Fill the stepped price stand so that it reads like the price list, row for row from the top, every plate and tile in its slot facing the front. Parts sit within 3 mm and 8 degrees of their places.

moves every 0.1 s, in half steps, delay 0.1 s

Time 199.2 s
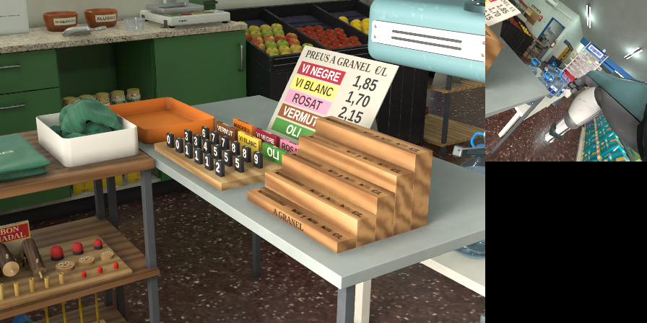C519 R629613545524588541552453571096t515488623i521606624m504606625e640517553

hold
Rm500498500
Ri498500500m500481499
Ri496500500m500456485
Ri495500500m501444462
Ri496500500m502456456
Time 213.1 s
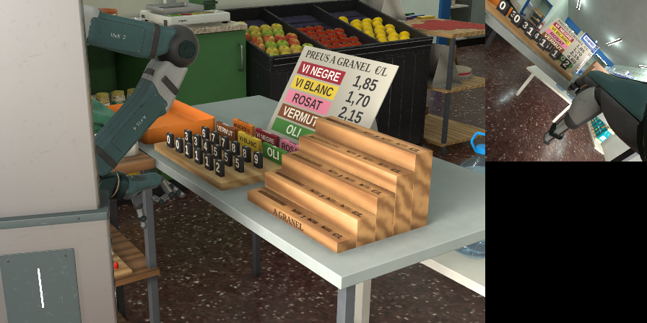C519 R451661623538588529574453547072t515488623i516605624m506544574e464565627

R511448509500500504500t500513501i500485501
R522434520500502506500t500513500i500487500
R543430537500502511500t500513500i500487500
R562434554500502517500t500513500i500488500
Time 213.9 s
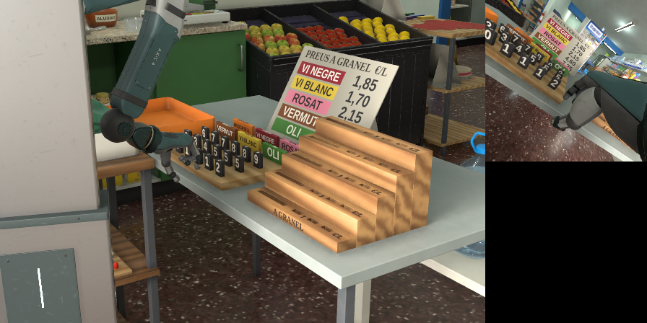C519 R468640638524593527582466546027t515516624i516572625m506544574e461519627

R587476577490502524500t500499500i500499500
R589478577491502522500t501505499i501489498m500500499
R587478577490502520500t500504500i499498500m500499500
R588478575491502518500t500504500
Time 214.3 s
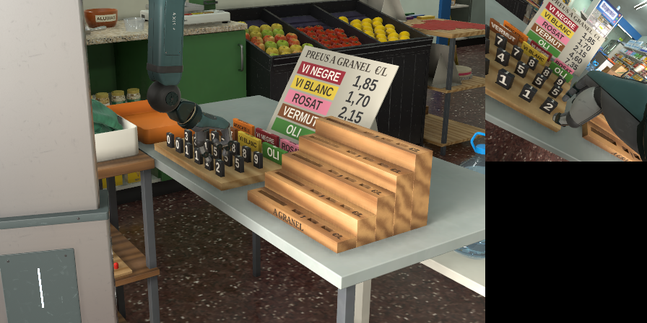C519 R486636653508597521587483546019t515522624i516567625m506544574e454502623

R586478574492502514500i499503501m500500501
R586482576496502509500t500510497i501490497m500500498
R586488576498500506500t500502500i500501500m500501500
R585494573i500502500
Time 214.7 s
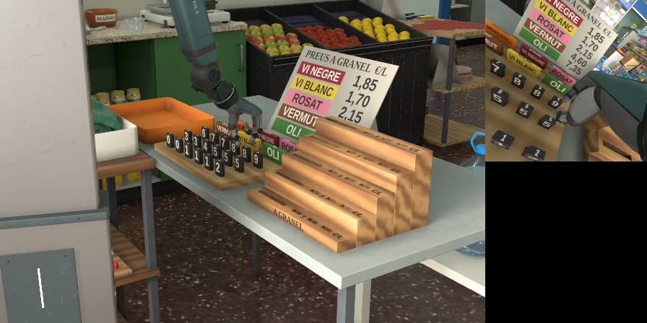C519 R503631669498599516589494546012t515527624i515564625m506543574e453501623

R573508564m500500501
R559522552503500499500
R538534533t500499500
R520534515
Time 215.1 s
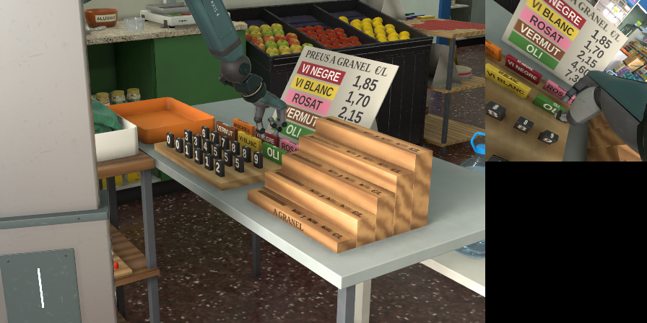C519 R519633683497599515589496546012t515528624i516566625m506544574e457510627

R506522502
hold
hold
hold
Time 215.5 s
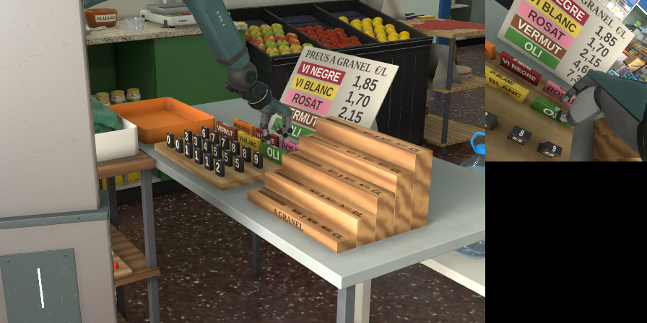C519 R521637685497599516589495546013t515527624i516566625m506544574e458516629

R500502500
hold
hold
hold
R499510497t500504500i500497500
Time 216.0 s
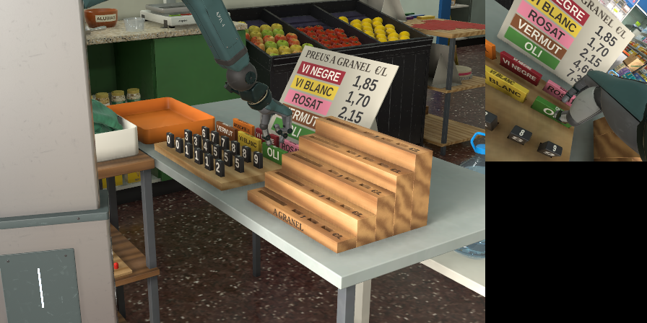C519 R521637685497599516589495546013t515527624i516566625m506544574e458516629

R500520496498500499500
R500526496t500504500i500497500
R499522497t500504500i500496500
R500512500
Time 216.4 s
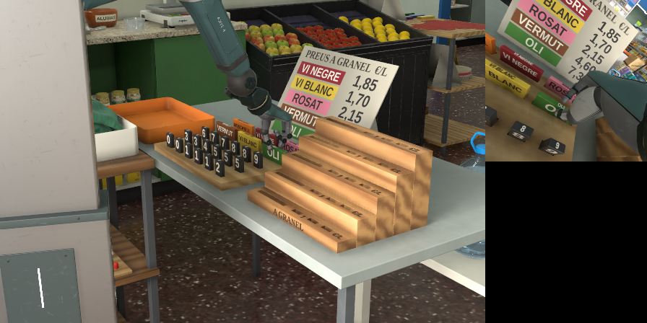C519 R521641684497599515589495546008t515531624i516564625m506543574e459518629

R500504500t500503500i500496500
R500500500500500500500t500504500i500496500
Ri500496500
Rt500499500i500499500
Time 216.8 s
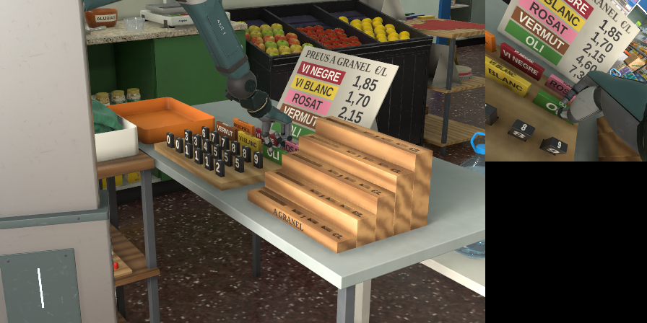C519 R521642684497599515589495546002t515534624i516559625m506543574e459520629

Rt500503499i501497499m500500499
Rt500506498i501494498m500500497
R500494500
R500484500t501507498i501494498m500500497
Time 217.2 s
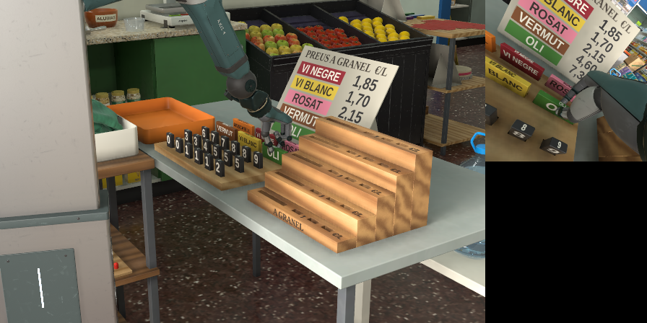C519 R521642684497599515589495546002t515534624i516558625m506544573e459519629

R499470497m500500497
R497458492m500500497
R491442479498500499500m500500497
R485432462496500498500
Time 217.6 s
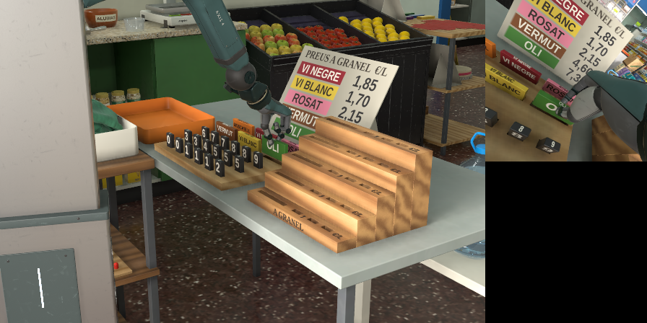C519 R521635683498599515589495546001t516535624i516558625m506544569e458515628

R475436434494500498500m500500497
R467450411493500497500
R462470398491500494500
R460486393491500494500m500501497
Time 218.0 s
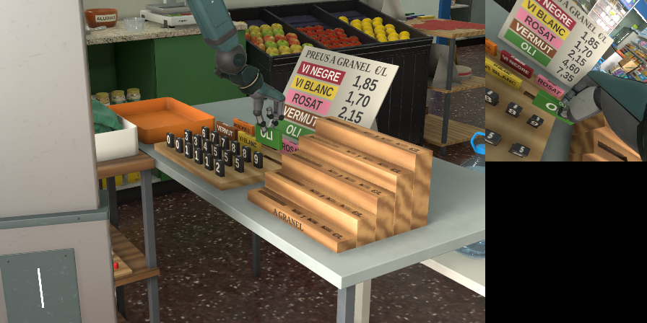C519 R515624668500599511589494546001t516535624i516558625m506544566e454500621

R460496391489500495500
R463500390489500495500
R473500387487502495500
R482500385486502492500
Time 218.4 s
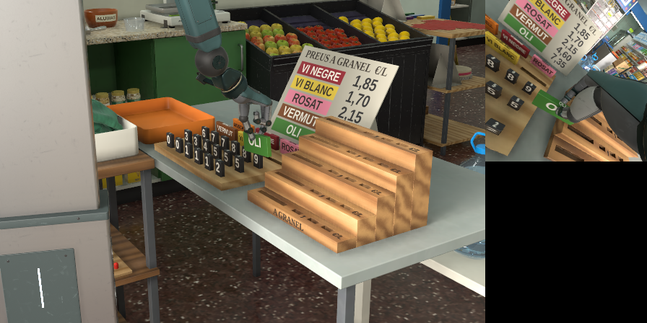C519 R507623646505600505588494546002t516535624i516558625m506545564e452491612

R505500387484500491500
R526506394482500491500
R540524417484500491500
R542544444487500495500
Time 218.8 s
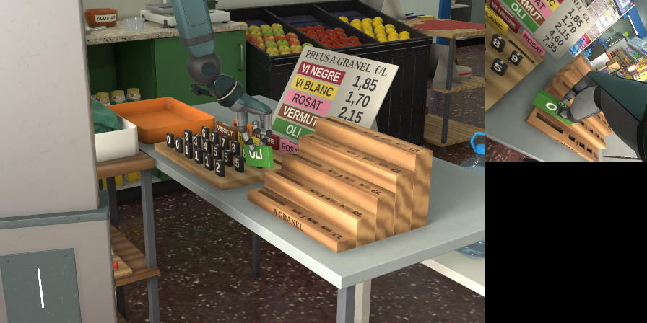C519 R509623624511599494588493547002t516535624i516558625m506545564e454488602

R532548470493500497500
R518538488
R508520497
R503508499
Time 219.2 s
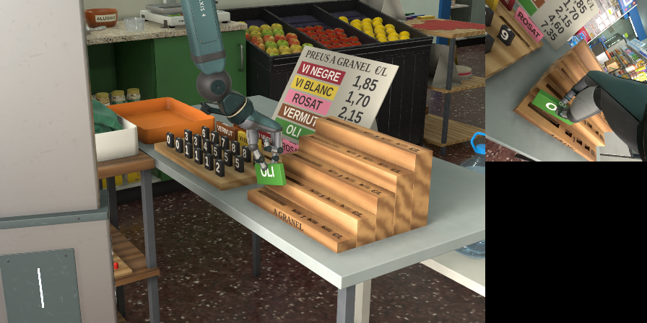C519 R515632619513599489588493547002t516535624i516558625m506545564e462496600

hold
hold
hold
R502508496498500499500
R503514493498498499500
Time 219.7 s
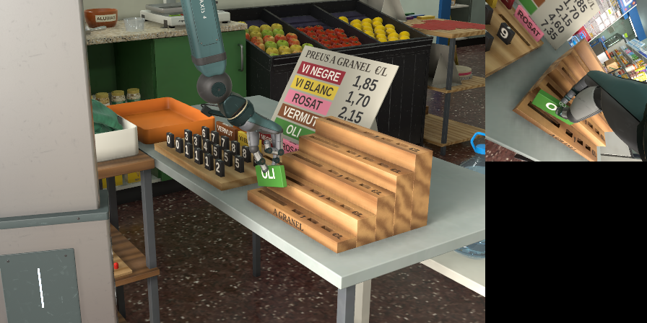C519 R515632619513599489588493547002t516535624i516558625m506545564e462497600

R502512494498498499500
R499506497
R498510499
R500514500
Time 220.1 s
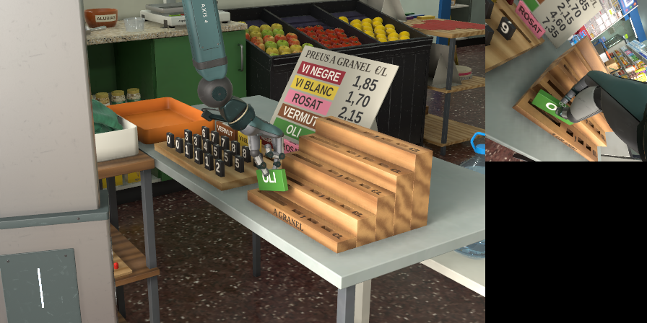C519 R516635618514598488588493548002t516535624i516558625m506545564e464499600

R500512500
hold
hold
hold
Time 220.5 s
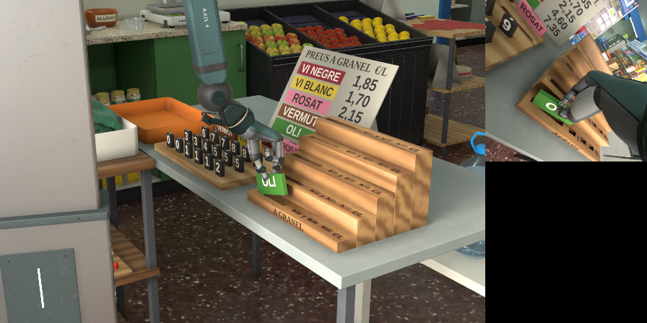C519 R515637617514598488588493548002t516535624i516558625m506545564e465501600

hold
R501502503
R498506504
R498508504
R498510504
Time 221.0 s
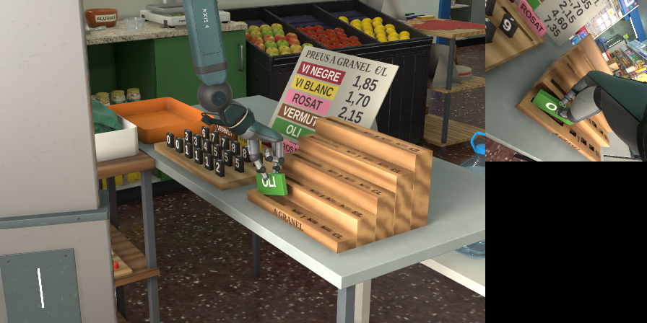C519 R515637618514598488588493548002t516535624i516558625m506545564e465501601

R500510500
R502510496
R502508494
R502510494
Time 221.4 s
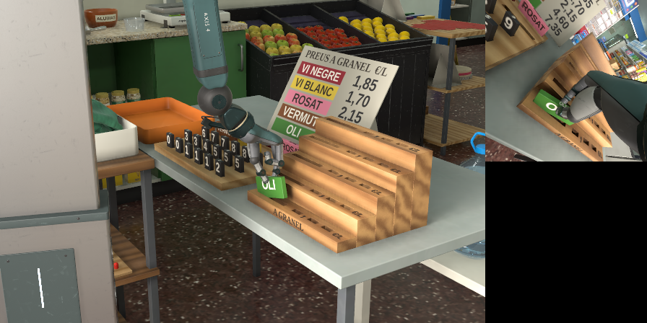C519 R516639618514598489588493548002t516535624i516558625m506545564e466503601

R502510494499500497500
R503510493
R505510493498500499500
R505508493
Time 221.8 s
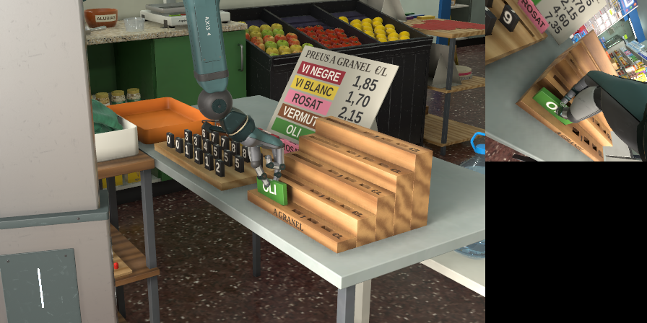C519 R516641617515598488587493548001t515535624i516558625m506545564e467505601

R504504495
Rt502507498
hold
hold
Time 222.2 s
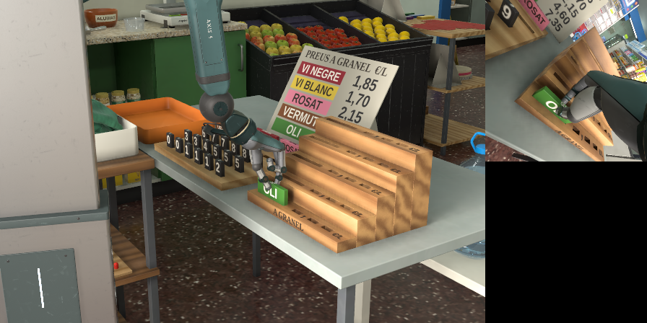C519 R517642616515598487588493548002t516535624i516558625m506545564e468506600

hold
R498500499t501505499i500496499
Rt500501500i500499500
R499500497t500499500i500501500
R499496497t500496500i500503500
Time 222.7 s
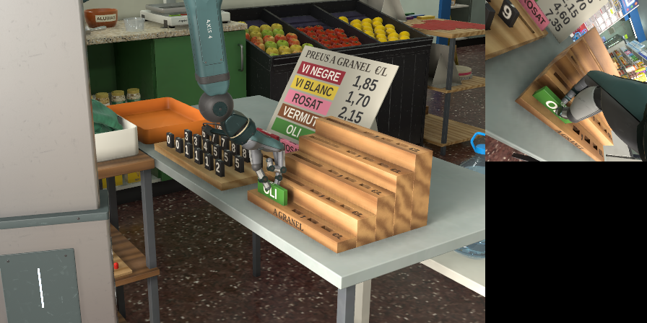C519 R517642616515598487588493548002t516535624i516559625m506545564e468506600

R496486498t500494500i500506500m500500501
R493472501t500493500i499507500m500499505
R488458514504500502500t499496500i499505500m500500505
R485448533507500505500m500500505
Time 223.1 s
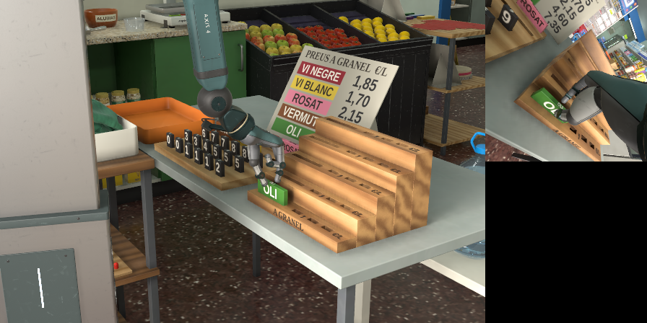C519 R516638616515598488588493548011t516529624i516565625m506544566e466503600

R480452561510500508500m500501504
R475464583513500510500m500500502
R474480600514500512500m500500502
R476492607514500512500m500500502
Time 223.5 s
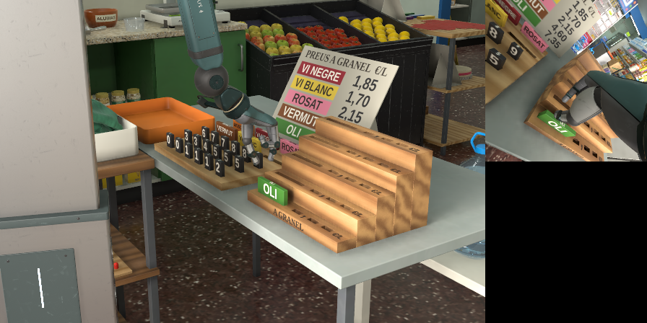C519 R511630629509599495588494547013t515528624i515566625m507545570e459495604

R477498609514500512500
R475502609514500512500m500500502
R475504609514500512500
R475504609513500512500
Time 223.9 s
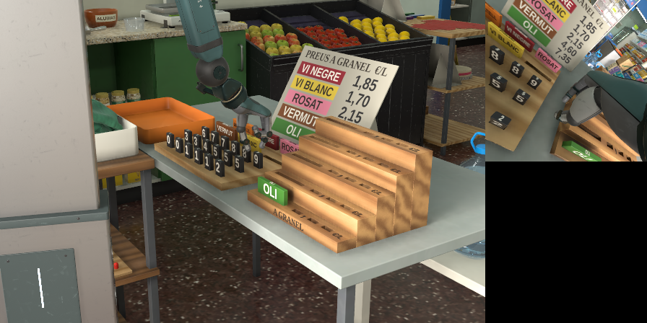C519 R506629651500600505588497547013t515528624i515566625m507544573e455496614

R475502609513500510500m500499501
R475504609511500509500
R475504609511500509500m500499501
R475504609511500509500
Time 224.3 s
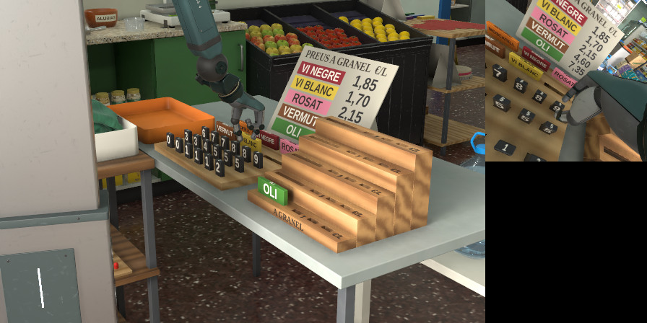C519 R502630674493599513588500547013t515528624i515566625m507544574e452499624

R475502609510500508500
R475502609510498508500
R475502609510500506500
R475504609510500506500
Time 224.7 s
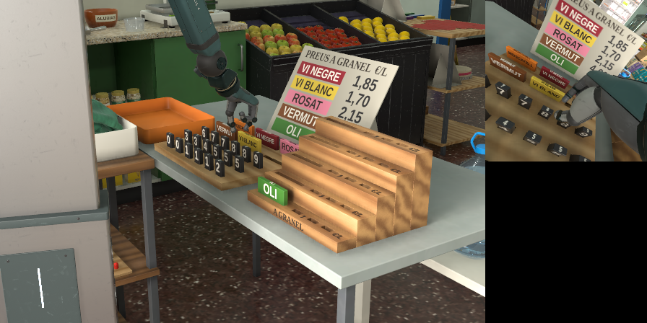C519 R497631696486597520588503547012t515528624i515566625m507543574e448505633

R476504607510500506500
R474504606510500506500
R475506604510500506500
R476508602511500505500
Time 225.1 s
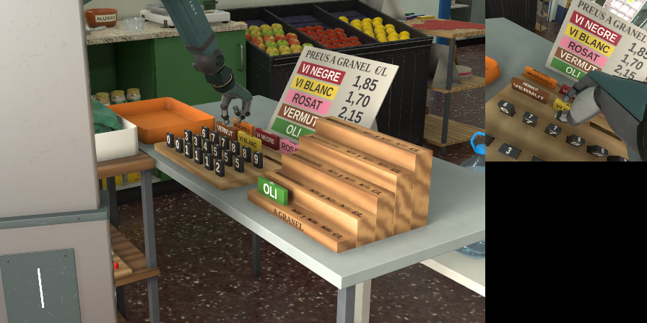C519 R492632719481595527588504548012t515528624i515566625m507543574e444513642

R479512593511500505500
R482518575509500504500
R488522551
R494522530504500502500
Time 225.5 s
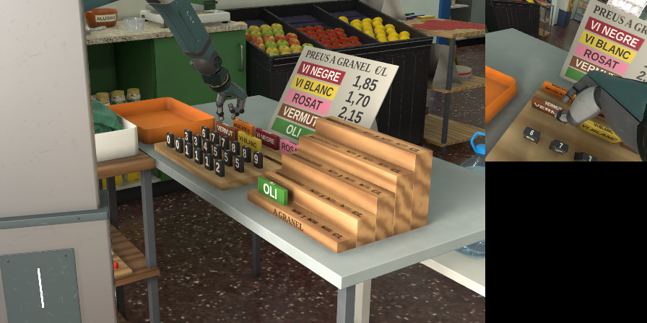C519 R488635736478592532588504548012t515528624i515566625m507543574e441525648

R499514513
hold
R500500500
hold
hold
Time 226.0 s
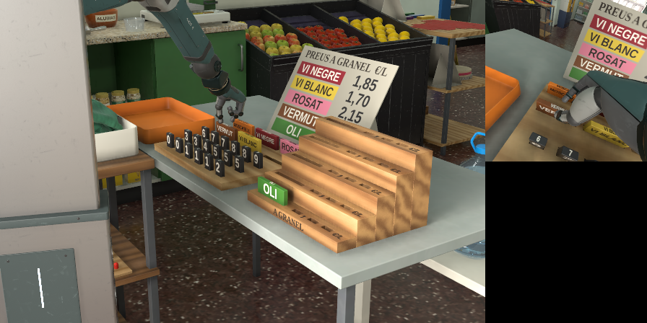C519 R487637739478592533588504548012t515528624i515566625m507543574e440530650

R502512501t500505500i500495500
R503522503
R503528503i500495500
R502522501t500504500i500495500
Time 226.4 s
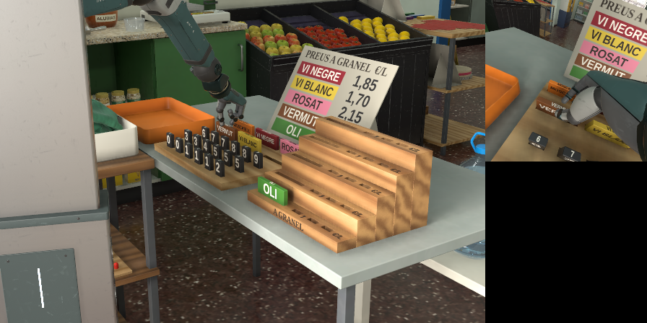C519 R487640740478592533588504548007t515532624i515562626m507543574e440532650

R501512498t500504500i501495500
Rt500504500i501495500
Rt500499500i501496500
Rt500503499i500496499
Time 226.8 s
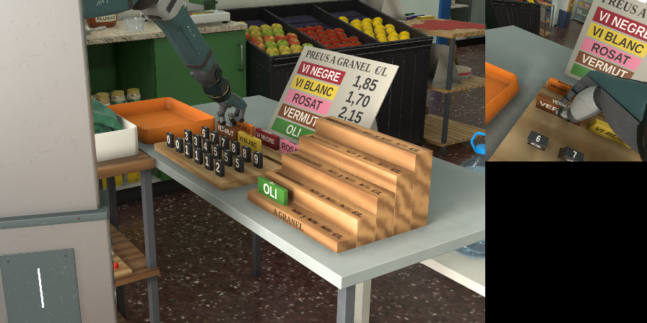C519 R488642740478592533588504548002t515534625i516559626m507543574e441535651

Rt501507497i501493497m500500497
hold
R501498498t501509498i501493498m500500497
R506486491m500500497
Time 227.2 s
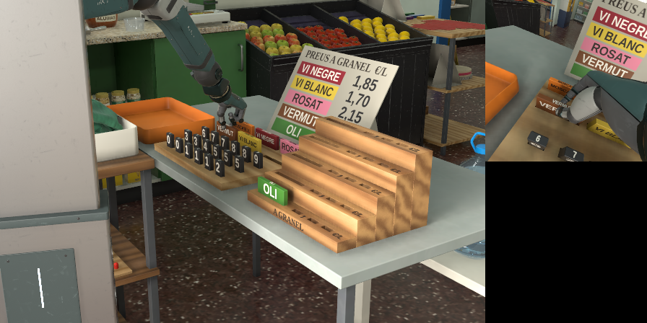C519 R488643740478592533588504548001t515535624i516557625m507543572e441535651

R512474486498500499500m500500497
R516474481498500499500i501492497m500500497
R514480482498500499500
R506482490498500499500t500507498m500500497
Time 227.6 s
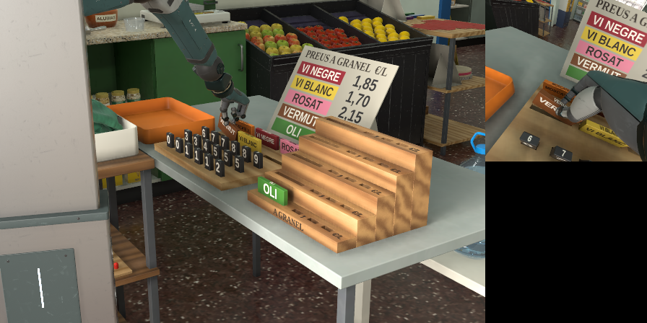C519 R490638736479592532588504547000t516535624i516557626m507543568e442531649

R500480500
R499472502
R501458498m500501498
R503440486
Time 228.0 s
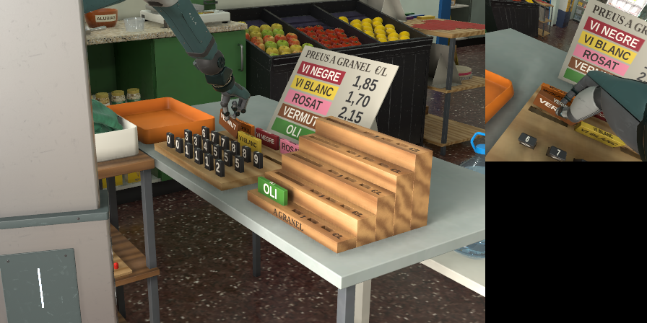C519 R490633736479592532588504548001t515535624i516557625m507544566e442527649

R507424473499500497500
R515422448495500496500
R522432425493500495500
R527454407491500494500
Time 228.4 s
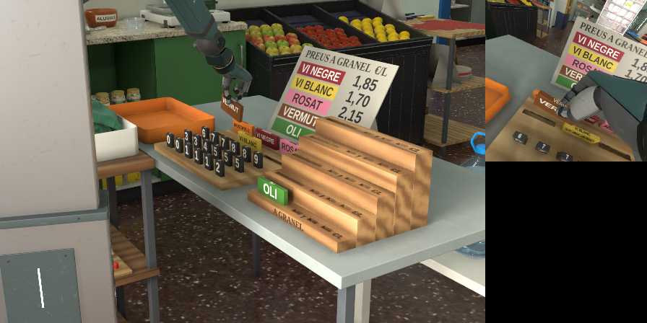C519 R493619728481593530588502547001t515535624i516557625m507545565e441513644

R531476398490500492500
R531494392490500492500
R532502390490502492500
R534506391489502491500
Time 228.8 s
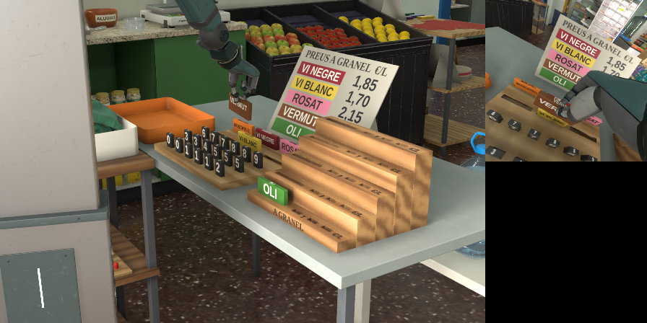C519 R499614707487596525588500547001t515535624i516557625m507545565e443500634

R534506391489500491500
R534506391489500491500
R532504390489500491500
R533504388487500490500
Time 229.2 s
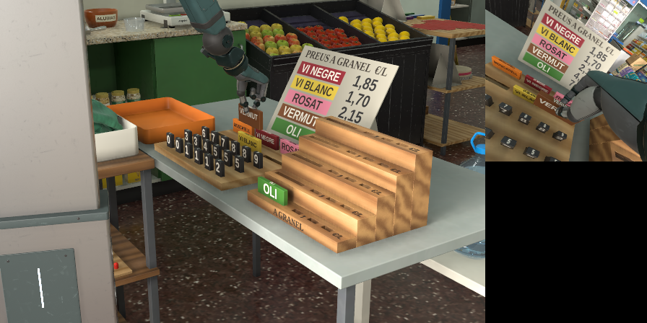C519 R506616684493598518589497546001t515535624i516557625m507545565e446495625

R535504389487500490500
R534506391487500490500
R534506391485500489500
R535504389485500489500
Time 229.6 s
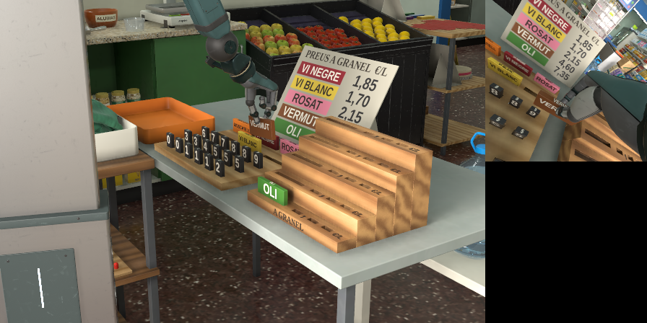C519 R512617662501600509588495547001t515535624i516557625m507545565e450491616

R535504389485500489500
R535506389485500489500
R534510391485500489500
R533514403484500491500
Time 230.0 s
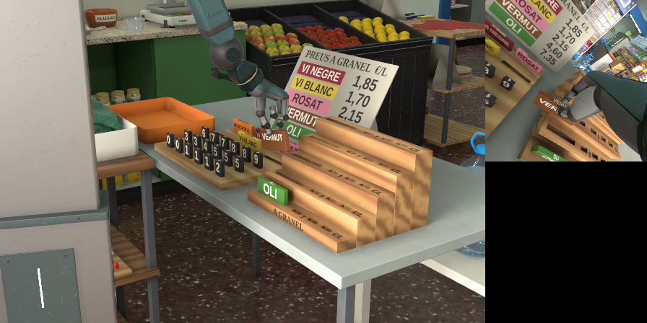C519 R519618639508600498588493547001t515535624i516557625m507545565e453489607

R531520420486500492500
R528524447
R520524472494500498500
R512516487
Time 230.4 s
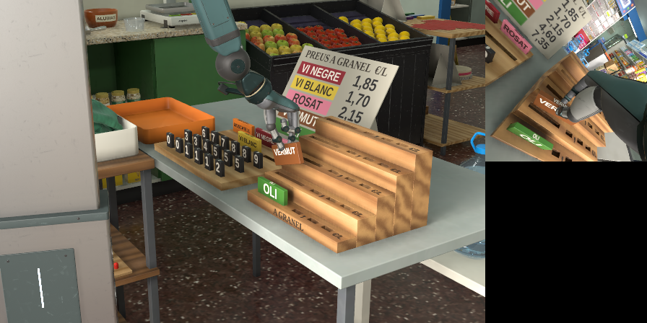C519 R525622625513599491588493547001t515535624i516557625m507545565e458492601

hold
hold
hold
hold
R500508500500502504500
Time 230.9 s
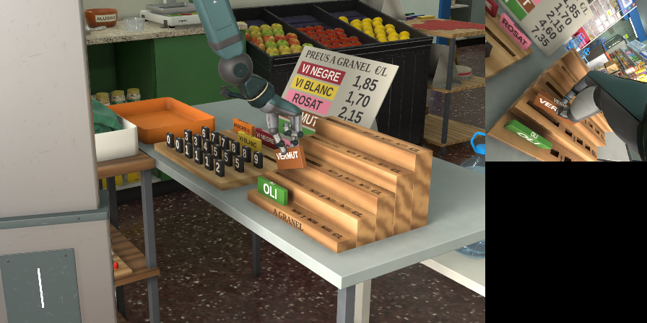C519 R526623624513599490588493548001t515535624i516557625m507545565e460494600

R502516501501504509500
R502520501
R502518501
R498512499499500502500
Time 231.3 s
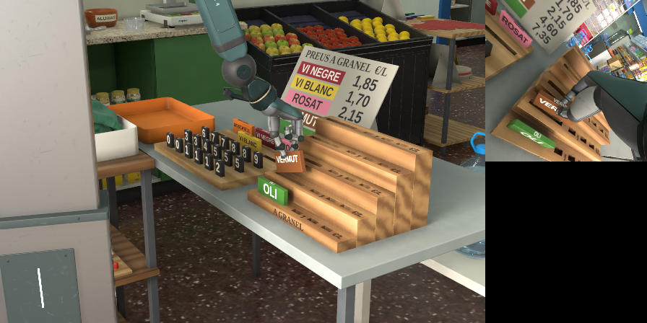C519 R526626624509599490589497546001t515535624i516557625m507545565e461495601

hold
hold
hold
hold
R502488496496496498500
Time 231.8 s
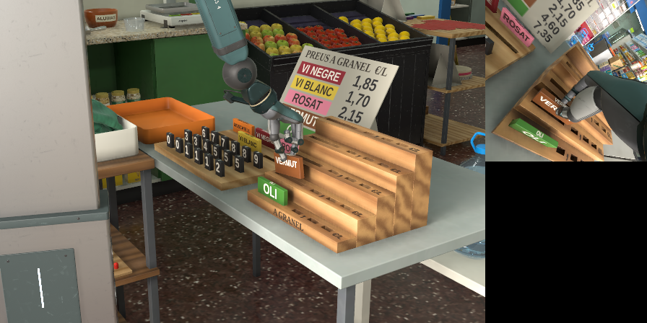C519 R526628624508599490589498546001t515535624i516557625m507545565e462496601

R502478494493492497500
R502480494494492498500
hold
Rt501508498i501493498m500500499
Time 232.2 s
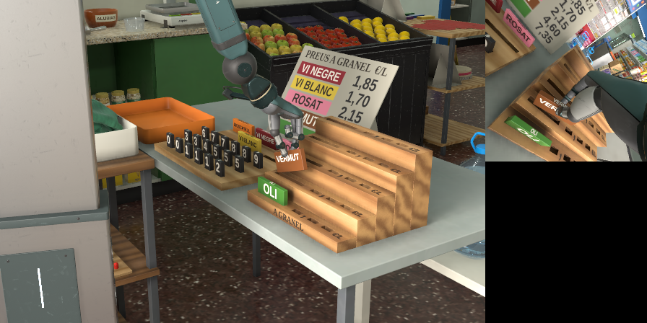C519 R527625623510599487587498550001t515535624i516557625m507545565e460494600

hold
hold
R498502506503502499500
R495504511504502500500
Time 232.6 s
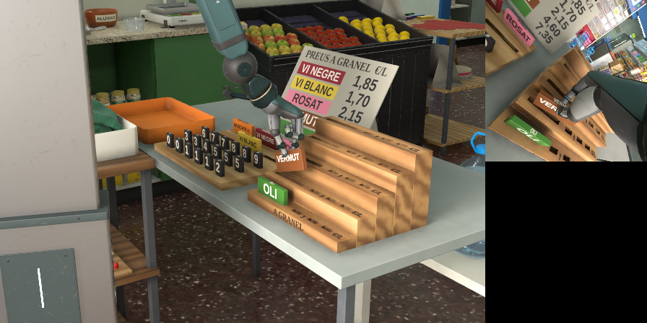C519 R527625623510599487587498550001t515535624i516558626m507545564e460494600

hold
hold
R500508500
R500516500
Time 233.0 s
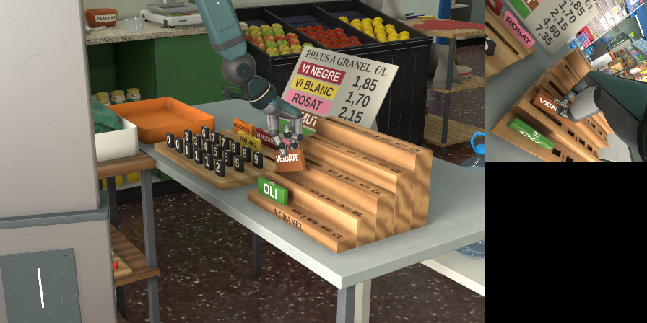C519 R526625625510599488587497549001t515535624i516558626m507545564e460495601

hold
R500504500
hold
hold
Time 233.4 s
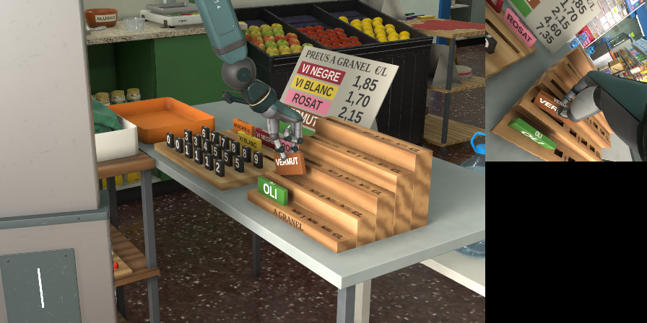C519 R526627625510599488587497549001t515535624i516558626m507545564e461496601

hold
R497502501
R497506503501500498500
R494508504
R494510504501500498500
R497508501501500498500
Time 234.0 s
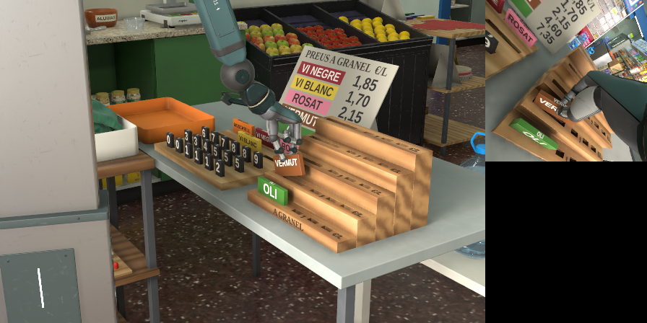C519 R526628625510599489587496549001t515535624i516558626m507545564e462497602

R502508496
R505510493
R505512493
R502512494498500499500
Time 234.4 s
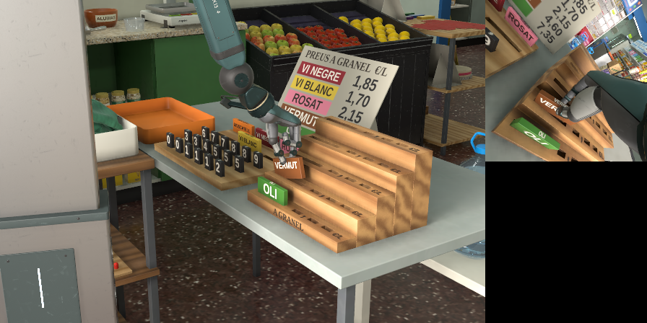C519 R526630625511599489587496549001t515535624i516558626m507545564e463498602

R502510494
R503510493
R505510493499500497500
R505508493
